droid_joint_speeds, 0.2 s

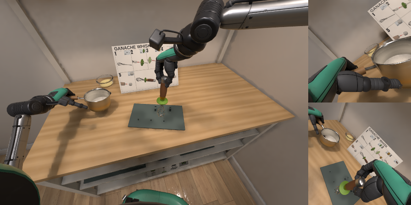R joints 125 31 -108 109 92 -52 43, 462 31 277, -4 1 -100, 79 61 -3, 17, tips 14 30 124, 24 61 125, 6 62 125, -10 43 56, -22 42 51. L joints -7 25 33 114 35 -57 0, 466 493 105, 37 4 -93, -89 -28 -37, 22, tips 92 5 97, 19 -32 83, 6 -33 70, -9 -33 62, -18 -29 66. Torso joints 286. Base. Head 9 41. Camera 120 13 522, 69 11 -72, 15 -99 -1

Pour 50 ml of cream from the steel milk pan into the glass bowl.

[-0.09, -0.17, 0.08, -0.12, 0.00, 0.06, -0.07, 0.97, 0.000, 0.000, 0.000, 0.000, 0.000, 0.000, 0.000, 0.000, 0.000, 0.000, 0.000, 0.000, 0.000, 0.000, 0.000, -0.16, -0.04, 0.23, 0.05, 0.06, 0.00, -0.02, 0.78, 0.000, 0.000, 0.000, 0.000, 0.000, 0.000, 0.000, 0.000, 0.000, 0.000, 0.000, 0.000, 0.000, 0.000, 0.000, 0.000, 0.000, -0.005, -0.15, 0.00, 0.00]
